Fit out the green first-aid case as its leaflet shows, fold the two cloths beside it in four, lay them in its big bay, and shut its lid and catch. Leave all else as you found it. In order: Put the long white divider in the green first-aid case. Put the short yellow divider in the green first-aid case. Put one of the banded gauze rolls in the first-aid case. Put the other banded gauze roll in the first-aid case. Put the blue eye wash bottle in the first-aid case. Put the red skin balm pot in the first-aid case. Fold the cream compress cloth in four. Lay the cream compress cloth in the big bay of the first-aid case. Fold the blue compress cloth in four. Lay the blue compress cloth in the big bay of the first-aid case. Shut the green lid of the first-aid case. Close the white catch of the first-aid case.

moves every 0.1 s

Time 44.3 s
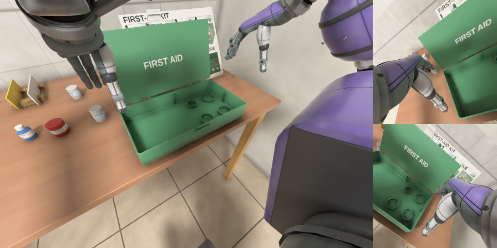C546 R545544354500600500437500578096t515488623i521606624m504606625r487607622e604544302 L462543312500600500563500422096t515512623i521394624m504394625r487393622e418501245 E461546

hold
R500498500 L500498500
R500494500e499496501 L500494500e499504503
R500488500e499491501 L501488499e499504504
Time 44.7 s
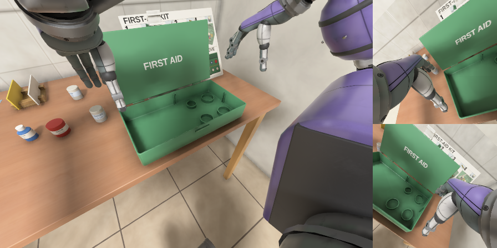C546 R545543354500600500437500578096t515488623i521606624m504606625r487607622e604544303 L462542312500600500563500422096t515512623i521394624m504394625r487393622e418502246 E461546

R500483500e500485500 L500483500e500499504
R500480499500500500500e500481500 L500479500e501494503
R500475499e500477500 L500474500e502490502
R500472500e500473501 L500472500e503488502
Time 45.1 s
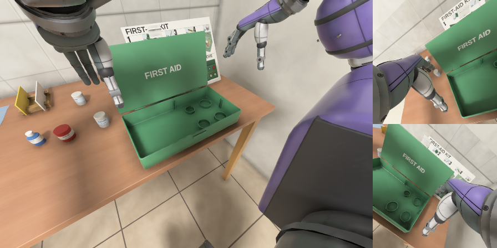C546 R543543356500600500437500578096t515488623i521606624m504606625r487607622e603545304 L461541313500600500563500422096t515512623i521394624m504394625r487393622e417508249 E461546

R500473500e501474500 L500475500e503487501
R500478500e501478499 L500479500501500501500e503487501
R500478500e501478499 L500478500e503486500
R500478500e501478499 L500477500e503485500
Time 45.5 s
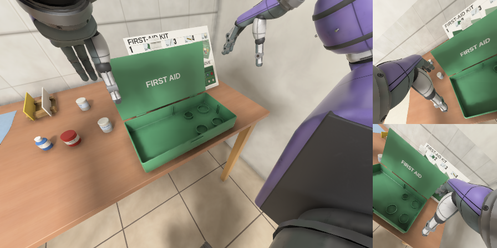C546 R542541357500600500437500578096t515488623i521606624m504606625r487607622e602543306 L460540315499600501563501422096t515512623i521394624m504394625r487393622e417512251 E461546

R500478500e501479499 L500478500e503485500
R500480500e501480499 L500480500e502485500
R500477500501500500500e501477499 L500477500e503484500
R500479500e501479498 L500479500e503485500
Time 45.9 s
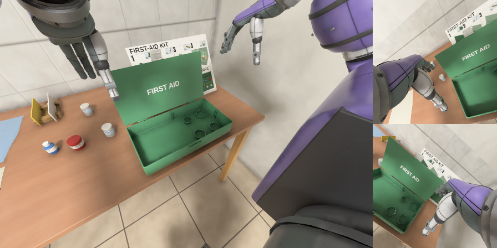C546 R541541359500600501437499578096t515488623i521606624m504606625r487607622e600544308 L458539317499600501563501422096t515512623i521394624m504394625r487393622e417515252 E461546

R500477500e501477499 L501477500e503484500
R500477500500500501500e501476498 L500478500e503483499
R500475500e502474498 L500476500e504482499
R500478500e502476498 L500478500e504484499
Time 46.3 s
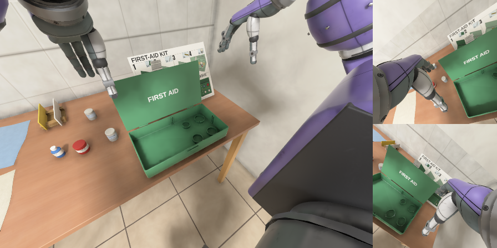C546 R539541361499600501437499578096t515488623i521606624m504606625r487607622e599543309 L457539319499600501563501422096t515512623i521394624m504394625r487393622e417518254 E461546

R500480500e501478498 L500480500e504486499
R500480500e502476498 L500479500e504485498
R500482500e502478498 L500482500e504487498
R500484500e502479498 L500484500e505491499
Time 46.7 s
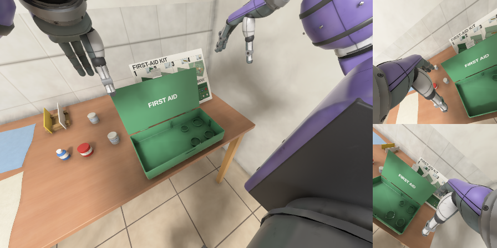C546 R537541363499600501437499578096t515488623i521606624m504606625r487607622e598542310 L455540321499600501563501422096t515512623i521394624m504394625r487393622e417521256 E461546

R500487501500500500500e501482497 L500488500e505494498
R500493501499500499500e501486497 L500494501e504497498
R499499501 L499500501499500499500e503504500
hold
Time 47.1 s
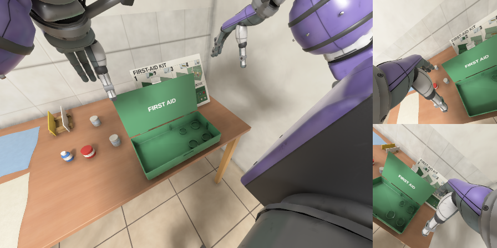C546 R535546366500600500437500578096t515488623i521606624m504606625r487607622e597543312 L453545323500600500563499422096t515512623i521394624m504394625r487393622e417527258 E461546

R500500500
hold
hold
E502500
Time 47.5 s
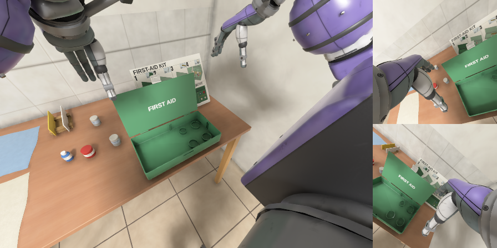C546 R535546366500600500437500578096t515488623i521606624m504606625r487607622e597543312 L453544323500600500563500422096t515512623i521394624m504394625r487393622e417527258 E461546

E519504
E548511
E583519
E608525
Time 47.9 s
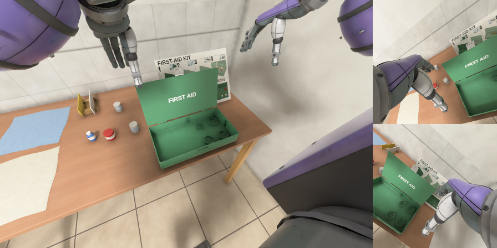C549 R563545356500600500455500590096t515488623i521606624m504606625r487607622e612542290 L474543332500600500545500411096t515512623i521394624m504394625r487393622e425526276 E473549

E618527
E608525
E579518
hold
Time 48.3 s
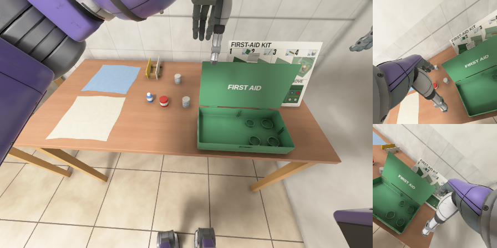C555 R610543320500600500497500600096t515488623i521606624m504606625r487607622e626540239 L518542335500600500504500400096t515512623i521394624m504394625r487393622e450524304 E498554

hold
hold
hold
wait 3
E491500
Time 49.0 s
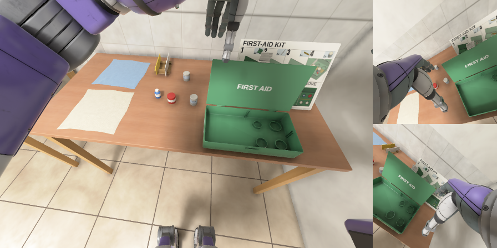C555 R613543315500600500501500600096t515488623i521606624m504606625r487607622e627540234 L522541334500600500500500400096t515512623i521394624m504394625r487393622e453524307 E500555

E467500
E437500
E414500
E412500
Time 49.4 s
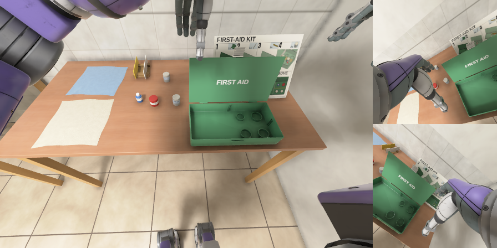C555 R594543336500600500480500598096t515488623i521606624m504606625r487607622e623540260 L501541337500600500520500402096t515512623i521394624m504394625r487393622e439524295 E488555

E433500
hold
hold
hold
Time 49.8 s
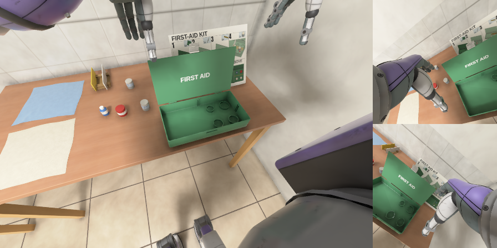C555 R568543354500600500459500591096t515488623i521606624m504606625r487607622e614540286 L478541334500600500541500409096t515512623i521394624m504394625r487393622e426524280 E476555

hold
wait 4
Ri501500500r500489501
Ri502500500m501500500r500458494
Rm502500500r502436467
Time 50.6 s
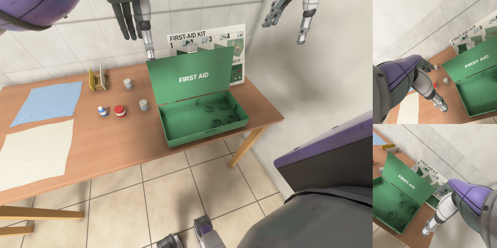C555 R567543355500600500458500591096t515488623i522605624m504606625r487601622e614540287 L477541334500600500542500409096t515512623i521394624m504394625r487393622e426524279 E475555

Ri502500500m502500500r503447447
Rr502475456
Rr501495477
Rr500499493
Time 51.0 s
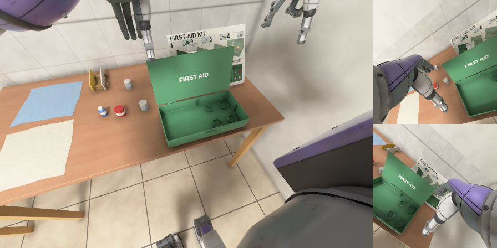C555 R567543355500600500458500591096t515488623i524605624m506606625r490540572e614540287 L477541334500600500542500409096t515512623i521394624m504394625r487393622e426524279 E475555

Rr500500495
Rr500501496 L492506499501503499500e488501494
L479514498502507498500e469502483
L465523496503511496500e452506471
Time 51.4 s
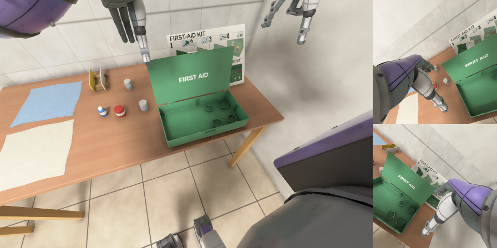C555 R567543355500600500458500591096t515488623i524605624m506606625r490540567e613540287 L474543334501600501539500408096t515512623i521394624m504394625r487393622e420524276 E475555

L455529494503514495500e445518461
L450532492503516494500e447534454
L450531491504517494500e454540449
L451532488503512496500
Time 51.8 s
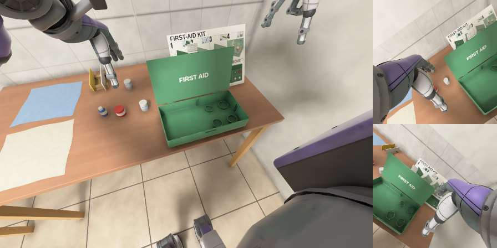C555 R567543355500600500458500591096t515488623i524605624m506606625r490540566e614540287 L453557331510599505516503401096t515512623i521394624m504394625r487393622e398536258 E475555

L452530484501504499500
L453528478498495503500
L456525474496487506500
L463521474495484507500
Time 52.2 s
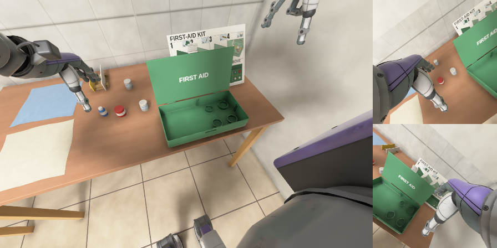C555 R567543355500600500458500591096t515488623i524605624m506606625r490540566e614540287 L433569322507600504520503402096t515512623i521394624m504394625r487393622e388543240 E475555

L471516478496486506500
L482511485497491505500
hold
L499500499
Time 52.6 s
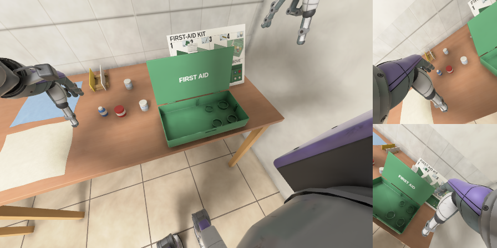C555 R567543355500600500458500591096t515488623i524605624m506606625r490540566e614540287 L425574315500600501533501406096t515512623i521394624m504394625r487393622e386544235 E475555

hold
hold
B501501500
B504504499
B508508498
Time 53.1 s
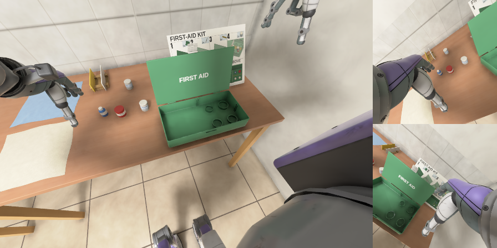C555 R567543355500600500458500591096t515488623i524605624m506606625r490540566e613540288 L424574315500600500533501406096t515512623i521394624m504394625r487393622e385544235 E475555

L498501501 B512512497
B515515497
B519519496
B523523495
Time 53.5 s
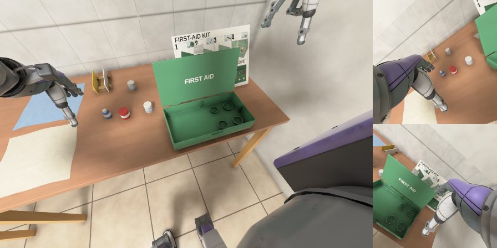C555 R567543355500600500458500591096t515488623i524605624m506606625r490540566e613540288 L424574315499600500533501406096t515512623i521394624m504394625r487393622e386544235 E475555

B526526495
B528528494
B531531493
B534534493
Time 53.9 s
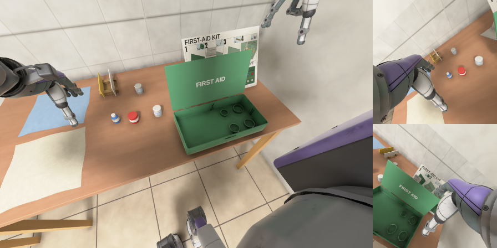C555 R567543355500600500458500591096t515488623i524605624m506606625r490540566e612540288 L424574315500600500533501406096t515512623i521394624m504394625r487393622e384544236 E475555

B536535493
B538537492
B539538492
B540539492
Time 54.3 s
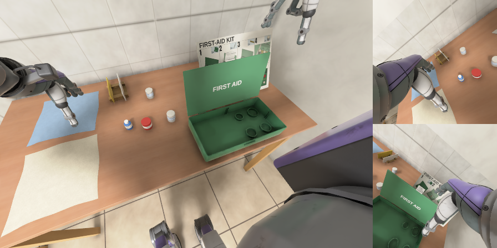C555 R567543355500600500458500591096t515488623i524605624m506606625r490540566e613540287 L424574315499600500533501406096t515512623i521394624m504394625r487393622e386544235 E475555

B539539492
B540540491
B539539491
B538537492
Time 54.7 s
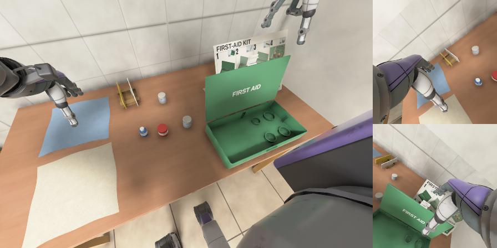C555 R567543355500600500458500591096t515488623i524605624m506606625r490540566e614540287 L424574315500600500533500406096t515512623i521394624m504394625r487393622e386544235 E475555

B537536492
B537536492
B534534493
B531531494
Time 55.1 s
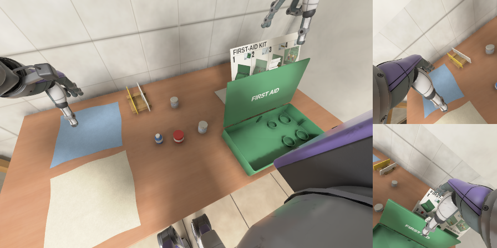C555 R567543355500600500458500591096t515488623i524605624m506606625r490540566e614540287 L424574315500600500533500406096t515512623i521394624m504394625r487393622e386544234 E475555

B528528494
B526526494
B523523495
B519519496
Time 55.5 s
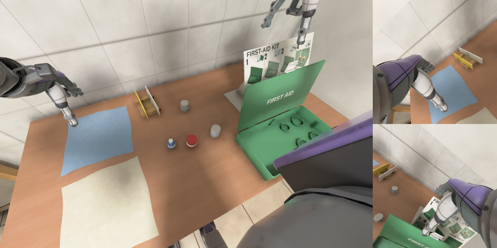C555 R567543355500600500458500591096t515488623i524605624m506606625r490540566e614540287 L424574315500600500533500406096t515512623i521394624m504394625r487393622e386544234 E475555

B516516497
B512512497
B509508498
B505504499
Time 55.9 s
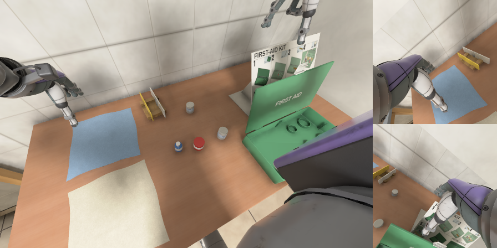C555 R567543355500600500458500591096t515488623i524605624m506606625r490540566e614540287 L424574315500600500533500406096t515512623i521394624m504394625r487393622e387544235 E475555

hold
hold
hold
hold
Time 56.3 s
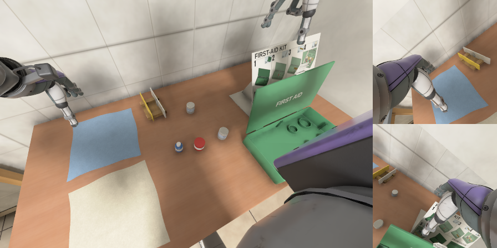C555 R567543355500600500458500591096t515488623i524605624m506606625r490540566e614540288 L424574315500600500533501406096t515512623i521394624m504394625r487393622e386544235 E475555

hold
hold
hold
Re496506505
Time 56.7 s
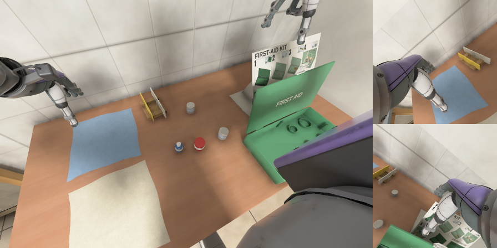C555 R567543355500600500458500591096t515488623i524605624m506606625r490540566e614540287 L424574315500600500533501406096t515512623i521394624m504394625r487393622e386544235 E475555

hold
R495504501500502500500t500505501i500492501m500495500e495508506
R485511501500507501500t500510501i500486501m500489500
R473519502501512502500t500511501i500486501m500488500
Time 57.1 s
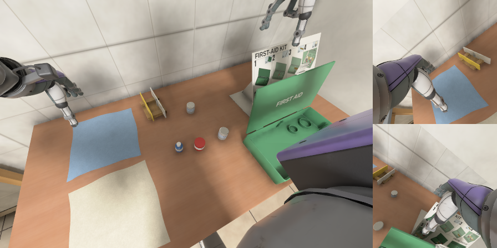C555 R566544355500600500461500592096t515490624i524601625m506604625r490540566e612543289 L424574315500600500533500406096t515512623i521394624m504394625r487393622e386544235 E475555

R465526504501515502500t500513500i500489500m500488500e500492502
R461529504501516502500t500512500i500489500m500488500e498487506
R464528504501516503500t500513500i500489500m500488500e490500514
R466526504501515503500t500514500i500489500m500488500
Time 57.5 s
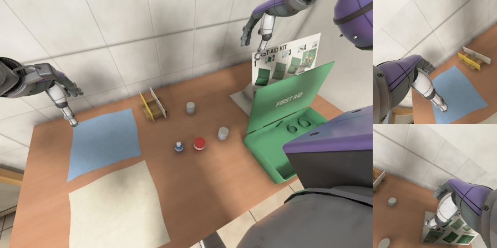C555 R549557357497600501485498599062t515507624i524583626m506586625r490540566e610541293 L424574316499600501533501406096t515512623i521394624m504394625r487393622e386544235 E475555

R464527504501515503500t500512500i500488500m500488500
R458530505501518503500t500510500i500488500m500488500
R455532505501519503500t500509500i500494500m500488500
R452534505501520503500t500508500i500495500m500495500
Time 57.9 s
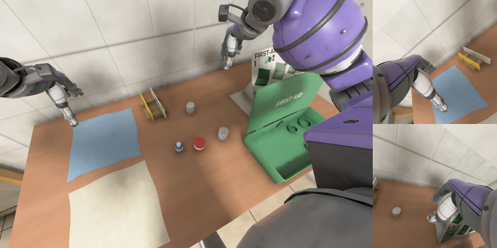C555 R532569359493600504509497600035t515521624i524569626m506572625r490540566e595556305 L424574315499600500533501406096t515512623i521394624m504394625r487393622e386544235 E475555

R452535504502521503500t500503500m500496500e444537521
R453534504502521503500t500503500e443533515
R453535504501520503500t500505499i500496499m500495499r500500499
R454534505501520502500t500501500i500500499m500499500r500500499e449516509
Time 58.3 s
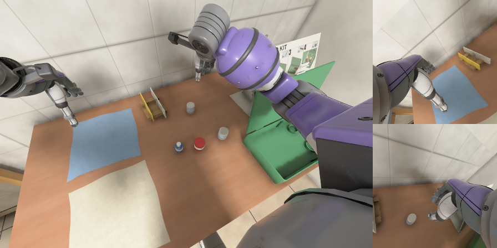C555 R512583361490599508539496592026t515526624i524567626m506567625r490540566e571570312 L424574315499600500533501406096t515512623i521394624m504394625r487393622e386544235 E475555

R455535504501520502500i500501500r501500500e455503511
R455534504502520503500r500500501e456496511
R454534505502520503500e451498507
R454534505501520503500e445505500
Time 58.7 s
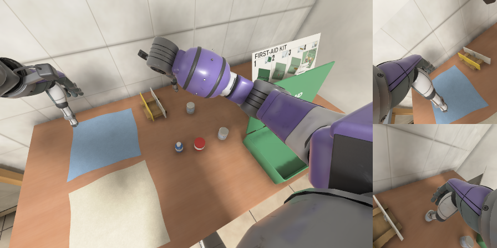C555 R495597363490599512562497579026t515526624i524568625m506567625r490540566e551570316 L424574315499600500533501406096t515512623i521394624m504394625r487393622e386544235 E475555

R454534504501520504500e441507493
R454534504501519504500
R461529504501517503500
R468525502501514502500
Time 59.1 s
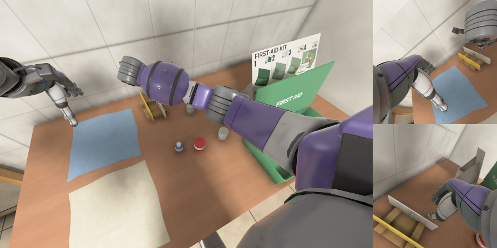C555 R474612366490598516583499555027t515526624i524568626m506567625r490540567e525572312 L424574315499600500533501406096t515512623i521394624m504394625r487393622e386544235 E475555

R480515502501509502500
R491507501
hold
R500500500
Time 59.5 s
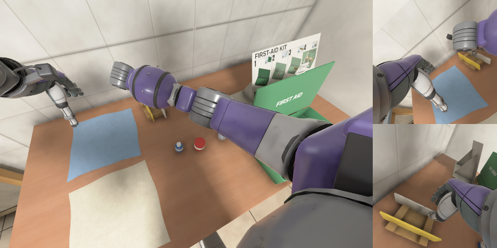C555 R468616366490598518588500548027t515526624i524568626m506567625r490540567e517570310 L424574315500600500533501406096t515512623i521394624m504394625r487393622e386544235 E475555

hold
hold
hold
hold
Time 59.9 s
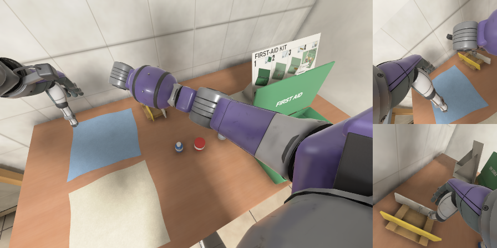C555 R468616366490598518587500549027t515526624i524568626m506567625r490540567e517570309 L424574315500600500533501406096t515512623i521394624m504394625r487393622e386544235 E475555

R500512503
R500525505
R499530506
R499526506
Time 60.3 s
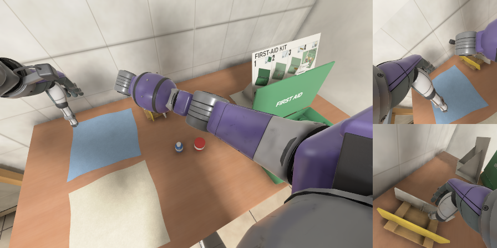C555 R468626368490598518587500549027t515526624i524568626m506567625r490540567e515571308 L424574315500600500533500406096t515512623i521394624m504394625r487393622e386544235 E475555

R499516503
hold
R500500500
Rt500503500i500497500m500497500
Rt500505500i500494500m500495500
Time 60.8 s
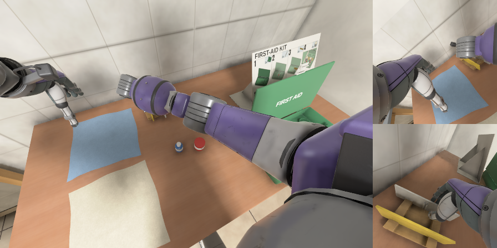C555 R468628369490598518587500549026t515526624i524568626m506567625r490540567e513572306 L424574315500600500533501406096t515512623i521394624m504394625r487393622e386544235 E475555

Rt500505500m500495500
Rt500505500i500494500m500495500
Rt500504500i500494500m500495500
Rt500504500i500494500m500495500
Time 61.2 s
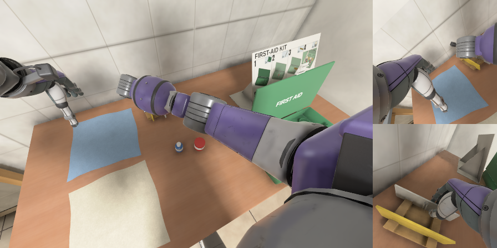C555 R468628369490598518587500549013t515532624i524560626m506560626r490540567e513572306 L424574315500600500533501406096t515512623i521394624m504394625r487393622e386544235 E475555

Rt500504500i500494500m500495500
Rt500504500i500494500m500495500
Rt500505500i500494500m500495500
Rt500505500m500495500
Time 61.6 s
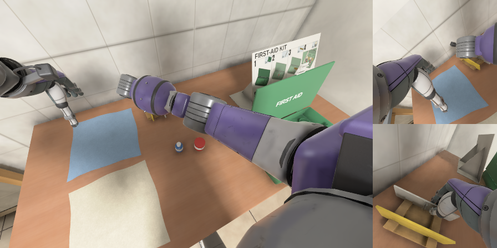C555 R468628369490598518587500549003t515536625i524554626m506554626r490540567e513572306 L424574315500600500533501406096t515512623i521394624m504394625r487393622e386544235 E475555

Rt500501499i499497499m500499499
R500500500t500507498i498495498m500497498r500500498
Rt501513495i498493497m500495496r500500497
Rt502517494i498492497m500494497
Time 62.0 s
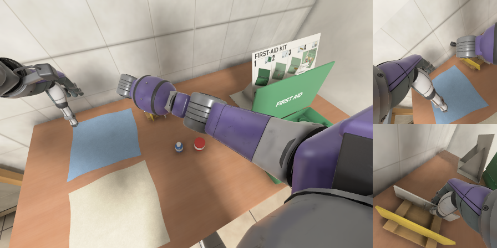C555 R468628369490598518587500549000t515537624i524552626m506553625r490540565e513572306 L424574315500600500533500406096t515512623i521394624m504394625r487393622e386544235 E475555

Ri498492496r500500497
Ri497490496m499493497r500500497
hold
Rr500500497
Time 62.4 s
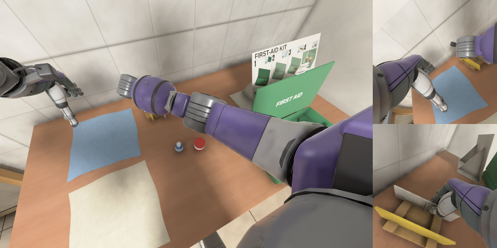C555 R468628369490598518587500549000t515538624i524552626m506553625r490540562e513572306 L424574315500600500533501406096t515512623i521394624m504394625r487393622e386544235 E475555

hold
R500498500r500501497
R500487500
R501474500500499500500
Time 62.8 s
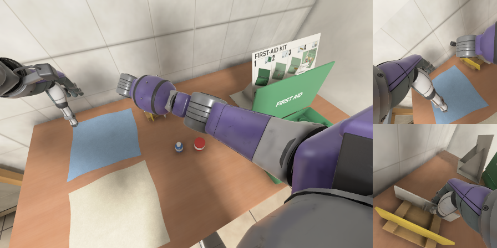C555 R468628369490598518587500549000t515538624i524552626m506552625r490541559e514572307 L424574315500600500533501406096t515512623i521394624m504394625r487393622e386544235 E475555

R507467497500494500500m500494497r500501498e524499513
R516467492499488499500e539503515
R526466487498481498500e554506515
R532465483498475498500r500501499e562504513
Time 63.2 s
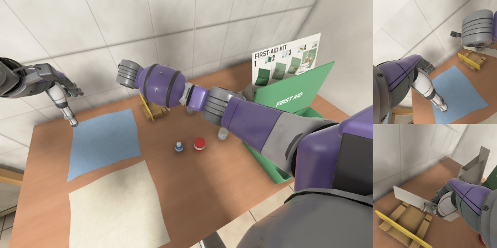C555 R472614366488598516581500559000t515538624i523552626m506552625r490542557e529572313 L424574315500600500533501406096t515512623i521394624m504394625r487393622e386544235 E475555

R537464480498471498500e567499511
R539462479498470498500e566491508
R539461479497470498500e564485505
R540460479497469498500
